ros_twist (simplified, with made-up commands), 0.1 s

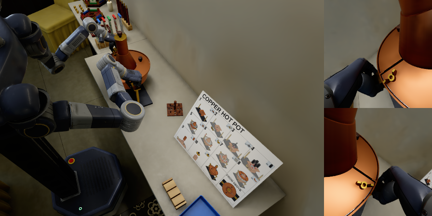R 472 75 927, 1 0 -100, 100 0 1, 8, tips 16 30 124, 15 62 125, 7 45 62, -10 43 56, -22 42 51. L 474 395 925, 2 0 -100, -100 1 -2, 9, tips 16 -28 124, 16 -59 124, 7 -45 63, -10 -43 56, -22 -41 51. Base. Camera 287 -706 1741, 25 57 -79, 91 -41 -1

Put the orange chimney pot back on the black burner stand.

right_twist: {linear: {x: 0.000, y: 0.003, z: -0.023}, angular: {x: 0.00, y: 0.00, z: 0.00}}
right_gripper: {position: 0.000}
right_thumb: {thumb_x: 0.000, thumb_y: 0.000, thumb_z: 0.000}
right_index: {index_x: 0.000, index_y: 0.000, index_z: 0.000}
right_middle: {middle_x: 0.000, middle_y: 0.000, middle_z: 0.000}
right_ring: {ring_x: 0.000, ring_y: 0.000, ring_z: 0.000}
right_little: {little_x: 0.000, little_y: 0.000, little_z: 0.000}
left_twist: {linear: {x: -0.004, y: -0.002, z: -0.026}, angular: {x: 0.00, y: 0.00, z: 0.00}}
left_gripper: {position: 0.000}
left_thumb: {thumb_x: 0.000, thumb_y: 0.000, thumb_z: 0.000}
left_index: {index_x: 0.000, index_y: 0.000, index_z: 0.000}
left_middle: {middle_x: 0.000, middle_y: 0.000, middle_z: 0.000}
left_ring: {ring_x: 0.000, ring_y: 0.000, ring_z: 0.000}
left_little: {little_x: 0.000, little_y: 0.000, little_z: 0.000}
cmd_vel: {linear: {x: 0.000, y: 0.000}, angular: {z: 0.00}}
